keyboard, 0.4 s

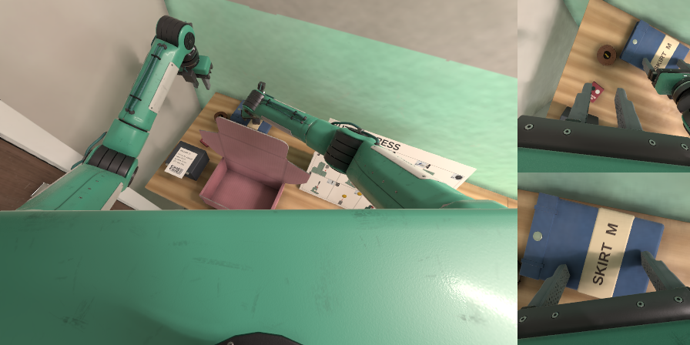R -5 756 629, 3 90 44, 100 -1 -6, 100. L -197 541 598, 5 97 25, 98 0 -20, 32. Base. Camera 1576, 0 90 43, 100 0 0

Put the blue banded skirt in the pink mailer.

R> d2 f2 s7 q1
